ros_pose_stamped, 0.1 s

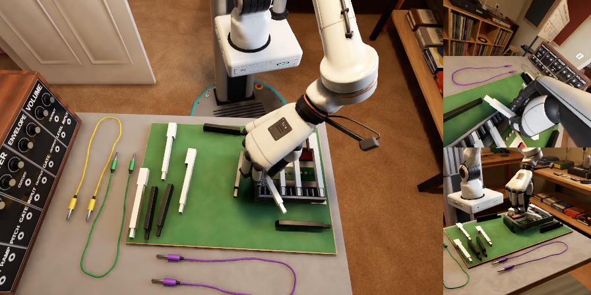R 674 -118 959, 3 -1 -100, 20 -98 2, 7, tips 22 52 176, 34 81 178, 9 80 178, -14 61 79, -31 60 72. Camera 894 -259 1545, -47 7 -88, 20 98 -3
pose: {position: {x: 0.6743, y: -0.1185, z: 0.9595}, orientation: {x: 0.995, y: 0.102, z: 0.013, w: 0.009}}
gripper: {position: 0.0075}
thumb: {thumb_x: 0.0215, thumb_y: 0.0517, thumb_z: 0.1764}
index: {index_x: 0.0335, index_y: 0.0808, index_z: 0.1781}
middle: {middle_x: 0.0091, middle_y: 0.0802, middle_z: 0.1782}
ring: {ring_x: -0.0140, ring_y: 0.0611, ring_z: 0.0795}
little: {little_x: -0.0312, little_y: 0.0595, little_z: 0.0724}

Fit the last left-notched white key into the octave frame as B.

pose: {position: {x: 0.6323, y: -0.1105, z: 0.9554}, orientation: {x: 0.999, y: -0.043, z: -0.003, w: 0.007}}
gripper: {position: 0.0000}
thumb: {thumb_x: 0.0226, thumb_y: 0.0661, thumb_z: 0.1719}
index: {index_x: 0.0326, index_y: 0.0737, index_z: 0.1754}
middle: {middle_x: 0.0086, middle_y: 0.0731, middle_z: 0.1747}
ring: {ring_x: -0.0142, ring_y: 0.0615, ring_z: 0.0791}
little: {little_x: -0.0307, little_y: 0.0595, little_z: 0.0724}
